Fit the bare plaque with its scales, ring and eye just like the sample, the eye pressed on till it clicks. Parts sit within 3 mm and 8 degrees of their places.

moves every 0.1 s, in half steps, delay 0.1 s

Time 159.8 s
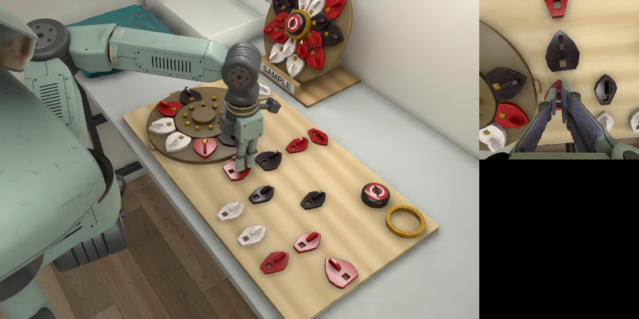C545 R500681435500600500546500411006e410615440

R506434545500510500500
R511444578500530500500
R516468601500550500500
R517488618500564500500
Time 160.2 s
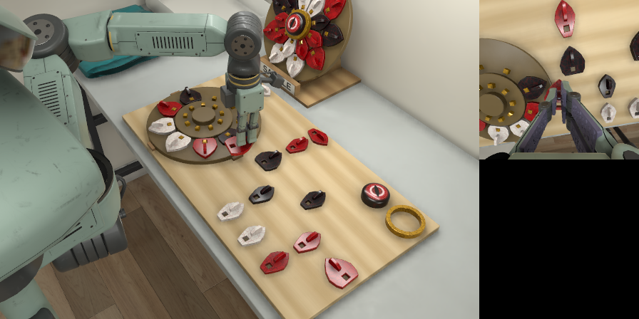C545 R502670449500600500527500404006e412615441

R517502616500564500500
R513518598502550501500
R512532576502532501500
R507532543502514501500
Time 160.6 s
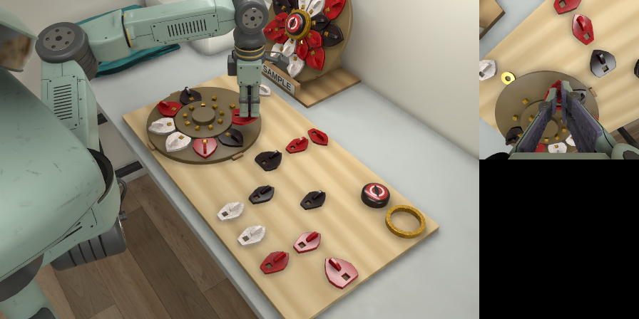C545 R505673469500600499492499400006e419621444

R503522518
R501512503503502499500
hold
hold
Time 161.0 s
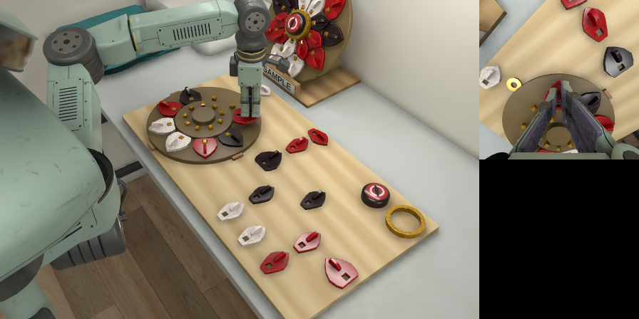C545 R505676471500600500490500401006e419623445

hold
hold
R499508502
R497516501
R498520499
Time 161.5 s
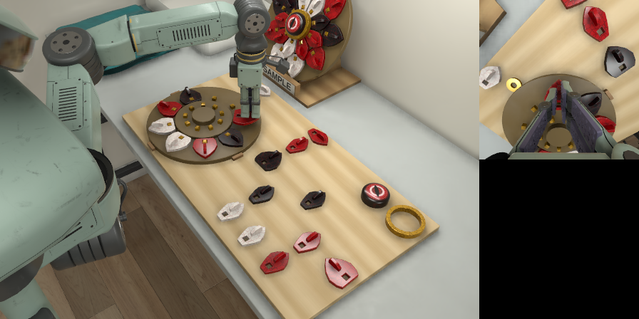C545 R505678472500600500490500401006e419623445

R500516500
R500510500
hold
hold
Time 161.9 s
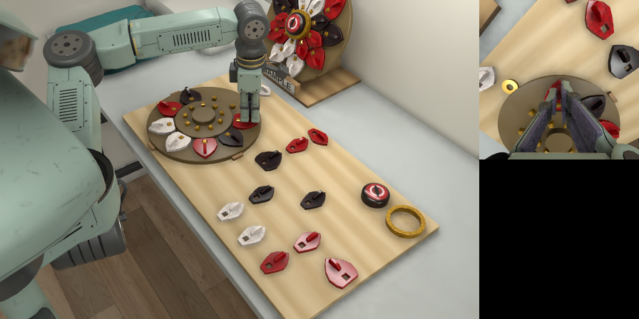C545 R505680471500600500490500401006e419624445

R500500500500500500509
hold
hold
hold
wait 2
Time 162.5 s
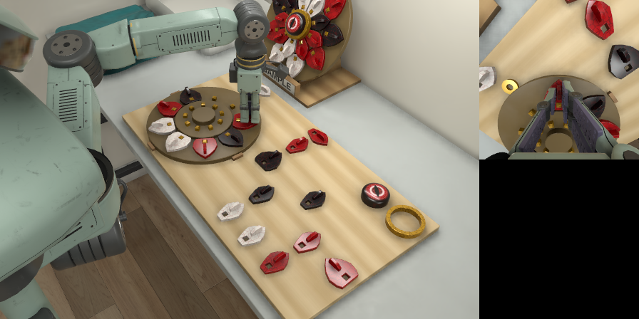C545 R505680471500600500490500401015e419624445

hold
hold
R500492500
R502480497500498500500
R508464482500496500500
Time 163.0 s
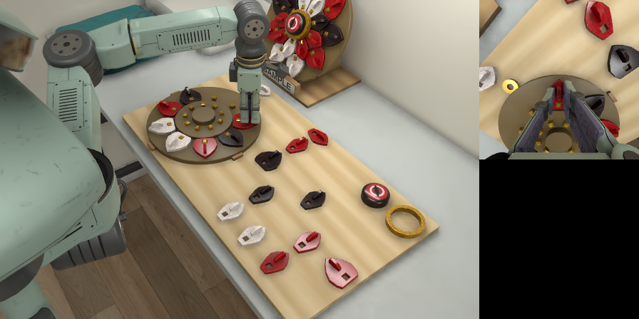C545 R505678471500600500490500400015e419623445

R517454462500488500504
R530464436500464500500
R538482418500438500500
R542498407500422500500
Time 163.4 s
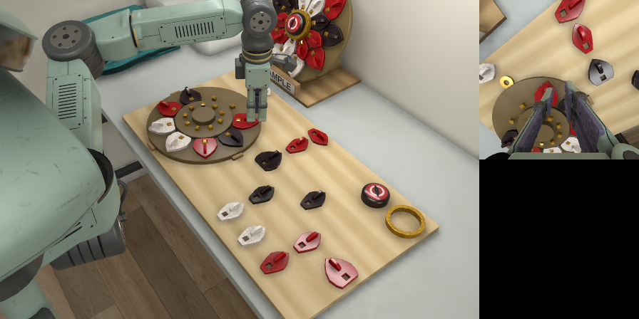C545 R511671459500600500515500401019e422617444

R539510412500422500500
R534524425498438499500
R524532447498462499500
R512530470498484499500
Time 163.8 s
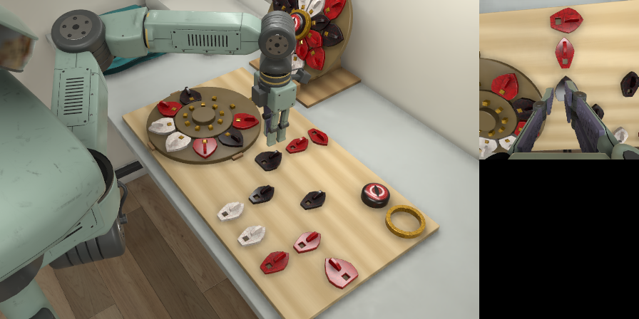C545 R518675444500600500554500416019e427614444

R504520489
R500508500
hold
hold
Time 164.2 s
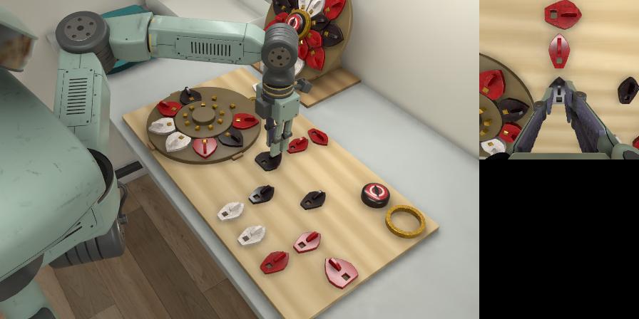C545 R518678443500600500556500417019e428615444

R500500500
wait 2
R500512500500498500500
R500524500
R500526500
R500518500500500500487
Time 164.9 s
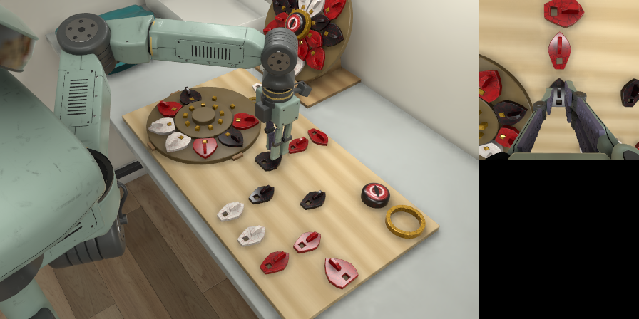C545 R518681443500600500557500418019e428616445

R498512499
R500508500
hold
hold
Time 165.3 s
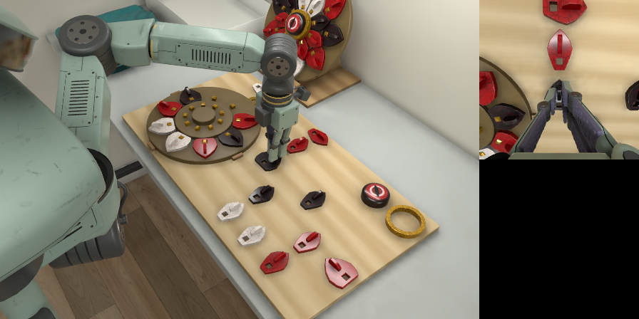C545 R518683443500600500557500418007e428617445

hold
R498490499
R498476503500500500497
R492454523
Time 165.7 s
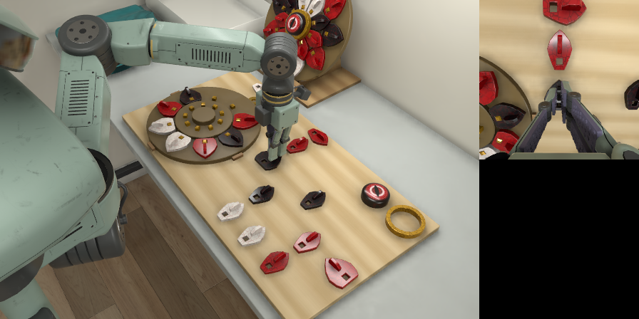C545 R518681443500600500557500418006e428616445

R484438548
R471446578
R466466600
R460486613
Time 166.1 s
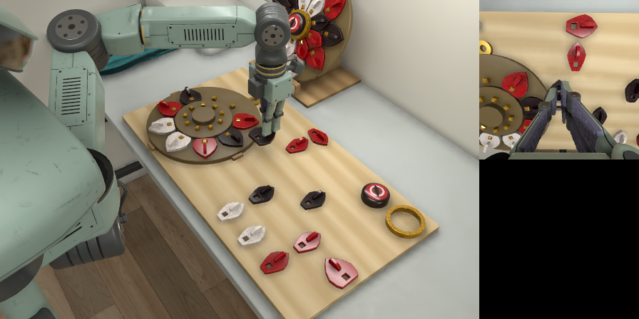C545 R513671457500600500557500418006e423613443

R458496617
R457502616
R458506614
R465518597
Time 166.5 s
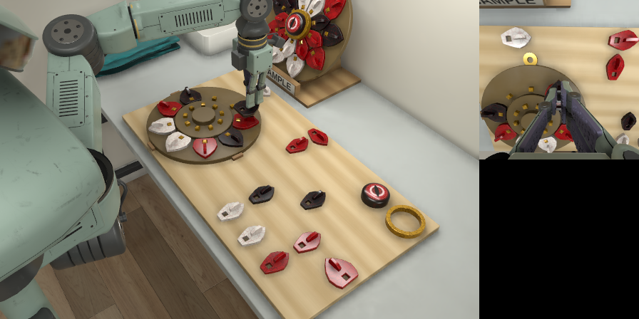C545 R504670481500600499557499418006e422617444

R475532571502502501500
R488530541
R496522516
hold
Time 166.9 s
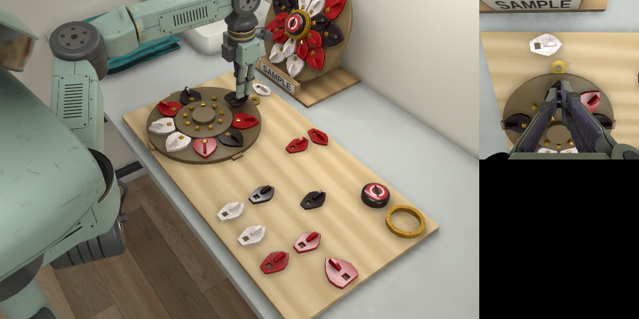C545 R500676491500600499556499417006e423620445

R501504498
hold
hold
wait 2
R500508500
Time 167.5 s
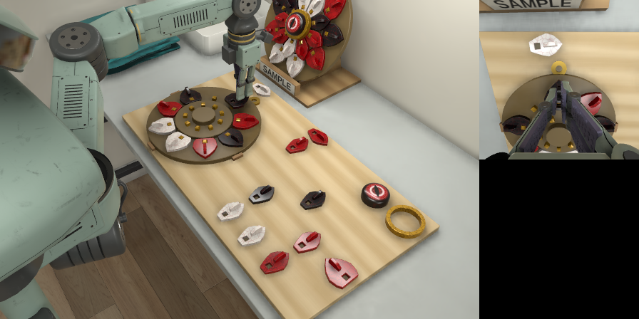C545 R500676491500600500556500417006e422620445

R500516500
R498520499
R498516499
hold
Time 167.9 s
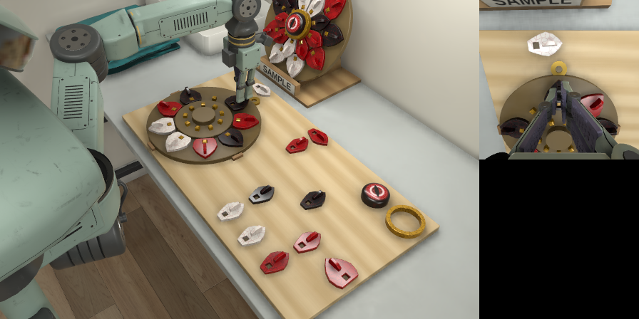C545 R500679491500600500556500417006e422622445

R500504500
hold
hold
R500500500500498500509
hold
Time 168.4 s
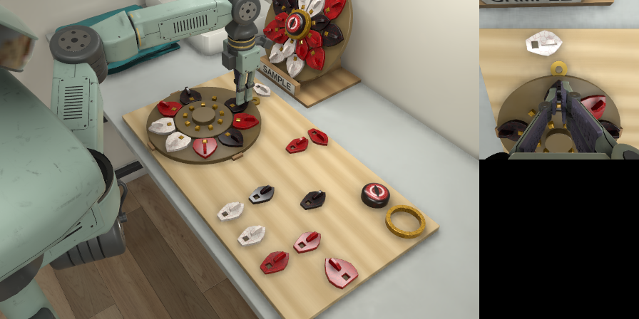C545 R500680491500600500556500417006e422622445

R500500500500500500500
hold
hold
hold
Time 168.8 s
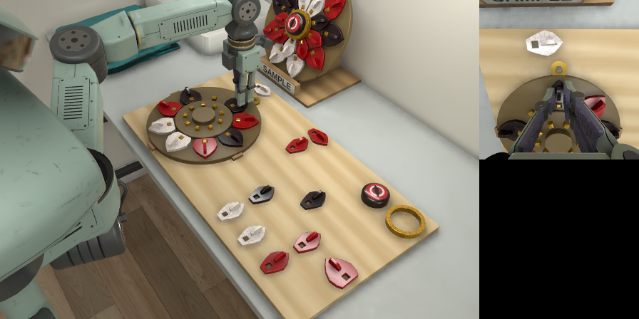C545 R500680491500600500556500417015e422622445

R500490500
R502476497
R511458469500504500500
R521452436500510500504
R532466403500524500500e492482493
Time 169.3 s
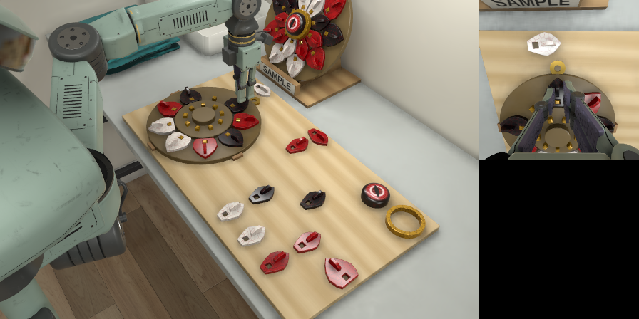C545 R502674487500600500555500416015e421618444

R538486381500536500500e497494498
R542498370499546502500
R541500372497550501500
R542502370497552501500
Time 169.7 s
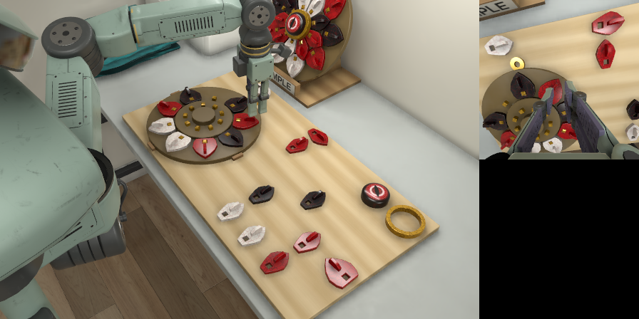C545 R509671463500600501531501405019e422616444

R544502371498552499500
R545500369498552499500
R543500373498550499500
R541500372497550501500
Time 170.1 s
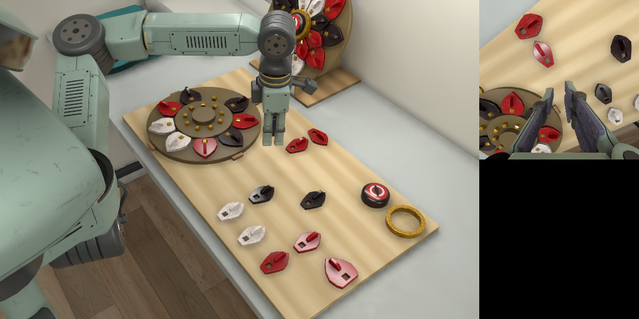C545 R519671436500600501495501400019e430616445

R541500372497550501500
R543500373498550499500
R542500370498552499500
R541500372500550500500
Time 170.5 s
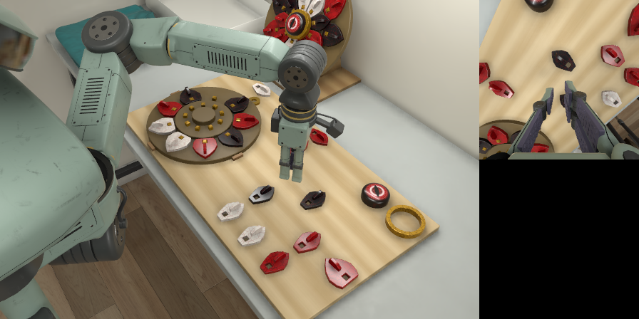C545 R528671410500600500460500409019e447615445

R543500373500550500500
R543502373498550499500
R541506376498548499500
R534520397498534499500
